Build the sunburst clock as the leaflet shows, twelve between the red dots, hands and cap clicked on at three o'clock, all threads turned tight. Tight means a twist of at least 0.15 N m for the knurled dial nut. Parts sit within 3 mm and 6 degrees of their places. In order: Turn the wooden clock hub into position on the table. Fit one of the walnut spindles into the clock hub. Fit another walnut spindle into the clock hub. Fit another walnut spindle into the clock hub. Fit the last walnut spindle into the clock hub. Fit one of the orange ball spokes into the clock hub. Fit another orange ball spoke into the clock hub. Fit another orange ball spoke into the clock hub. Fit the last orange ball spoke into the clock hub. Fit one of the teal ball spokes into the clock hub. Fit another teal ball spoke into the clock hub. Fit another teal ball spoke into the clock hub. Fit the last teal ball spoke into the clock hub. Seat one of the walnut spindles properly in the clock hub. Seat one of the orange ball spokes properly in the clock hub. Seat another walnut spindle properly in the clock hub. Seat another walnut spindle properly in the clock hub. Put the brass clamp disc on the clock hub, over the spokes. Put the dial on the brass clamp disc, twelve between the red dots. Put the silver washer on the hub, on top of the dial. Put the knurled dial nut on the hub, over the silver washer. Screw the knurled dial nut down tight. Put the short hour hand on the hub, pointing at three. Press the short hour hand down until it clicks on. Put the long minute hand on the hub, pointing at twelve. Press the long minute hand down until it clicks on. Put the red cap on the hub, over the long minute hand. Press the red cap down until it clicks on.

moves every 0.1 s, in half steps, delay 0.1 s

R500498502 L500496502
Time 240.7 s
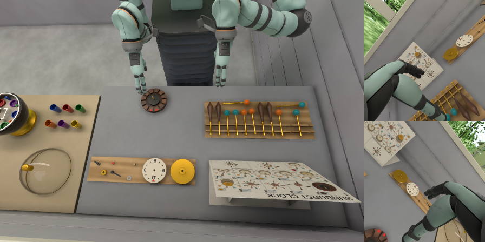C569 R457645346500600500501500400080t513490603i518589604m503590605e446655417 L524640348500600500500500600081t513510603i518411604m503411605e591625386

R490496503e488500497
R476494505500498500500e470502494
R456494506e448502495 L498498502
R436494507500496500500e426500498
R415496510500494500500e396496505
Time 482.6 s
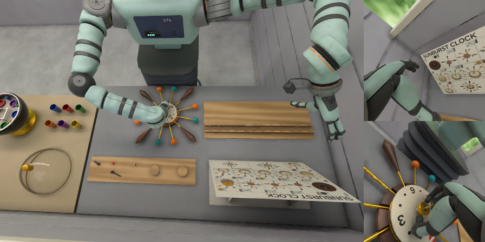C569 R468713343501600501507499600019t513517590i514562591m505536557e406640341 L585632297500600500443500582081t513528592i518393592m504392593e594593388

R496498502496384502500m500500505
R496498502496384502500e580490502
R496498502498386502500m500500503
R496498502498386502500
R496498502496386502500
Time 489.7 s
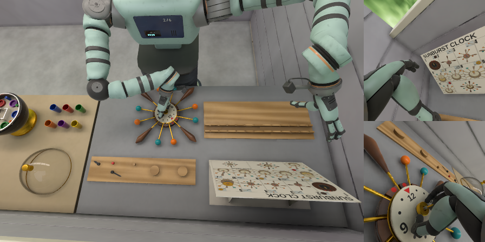C569 R467713343500600500451500413015t514520590i514559591m505537563e409655345 L585632297500600500443500582081t513528592i518393592m504392593e594593388

Rt500499500i500495500
Rt500498500i500499500
Rt500500499i500498499m500500499
Rt501504499i501496498m500500497
R498498504500504500500
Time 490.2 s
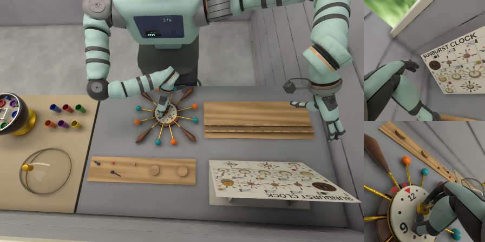C569 R467713343500600500450500413013t514520590i514555591m505537562e409655345 L585632297500600500443500582081t513528592i518393592m504392593e594593388

R498498504500524500500t501506499i501494498m500500497
R500498502500550498500m500500497
R500498502500580500500
R500496502500602500500i501493498m500500497
R500496502500612500500t500505498
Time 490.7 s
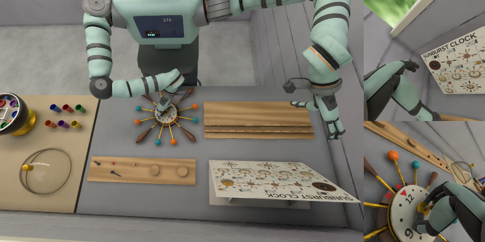C569 R467713343500600500417500445011t514522590i515555591m505537557e421643342 L585632297500600500443500582081t513528592i518393592m504392593e594593388

R500496502500616500500m500500498
R500498502500616500500m500500498e516488501
R498498502500614500500
R498498502500614500500m500500498
R500498502500614498500
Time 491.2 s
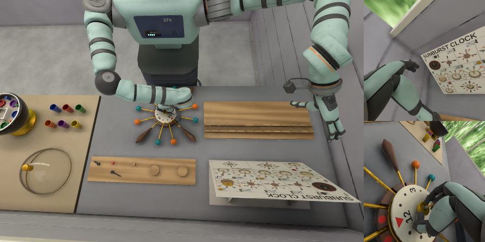C569 R467713343500600500412500548010t514523590i515555592m505537554e424639341 L585632297500600500443500582081t513528592i518393592m504392593e594593388

R498498500500614498500
R498498500500614500500
R498498502500614500500
R498498502500614498500e412506504
R498498500500614498500
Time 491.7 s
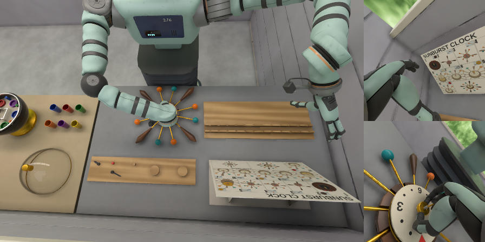C569 R468713343499600500503500600010t514523590i515554592m505537553e405640341 L585632297500600500443500582081t513528592i518393592m504392593e594593388

R498498500498614498500
R496498502498614498500e413486520
R496498502498610498500
R498498502500588498500
R498496502500564498500e482462503
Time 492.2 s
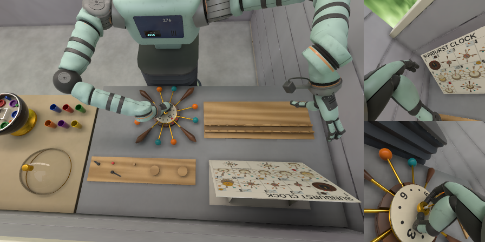C569 R468713342499600500588501547010t514523590i515555592m505537553e385635345 L585632297500600500443500582081t513528592i518393592m504392593e594593388

R498496502500534498500
hold
hold
hold
Rt500502499i500496498
R498498504498494500500t499500500i500499500
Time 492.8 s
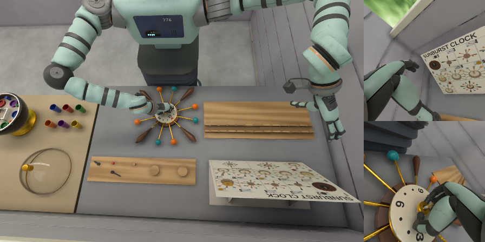C569 R468713342500600500596500527010t514523590i515555592m505537553e384631345 L585632297500600500443500582081t513528592i518393592m504392593e594593388

R498498504498474500500t500499500i500501500
R498498502500450500500t500498500i500502500
R500498502500420502500t500497500i500502500
R500498504500398502500t500497500i500502500e565532483
R500498504500388500500t499495500i499505499m500500503
